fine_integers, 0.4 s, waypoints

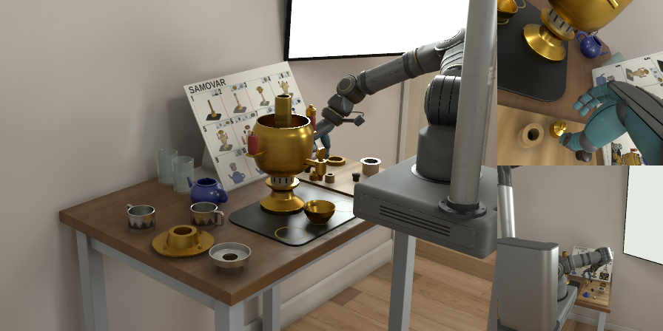R 496 -96 61, 0 1 -100, 50 87 1, 37, tips 13 14 104, 20 64 105, 6 64 105. Base. Camera -634 1365 730, 64 -68 -35, -73 -68 -1
49579,-9599,6121,-8044,-30346,-110,3745,1274,1429,10435,2021,6431,10502,576,6437,10519,0,0,0

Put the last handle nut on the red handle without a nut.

49664,-9659,2317,-7505,-30508,88,3773,1287,1404,10435,2018,6442,10501,573,6444,10515,-1,-1,0
